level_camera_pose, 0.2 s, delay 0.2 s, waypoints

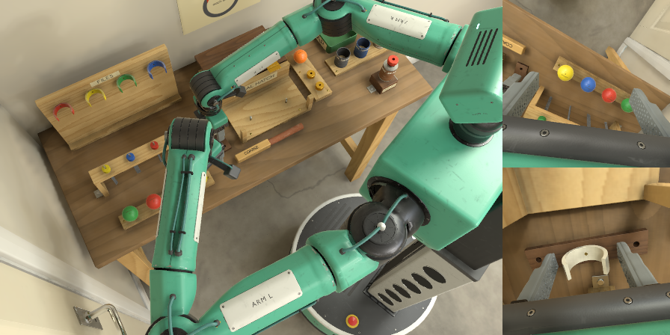R -107 1232 651, 1 100 1, 54 0 -84, 72. L -111 1013 404, 0 100 0, -65 0 -76, 110. Base. Camera 1261, 0 92 39, 100 0 0
R473808413501600501554500416072 L472753351500600500435500424110 B500500500

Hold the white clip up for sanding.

R474808413500600500554500416072
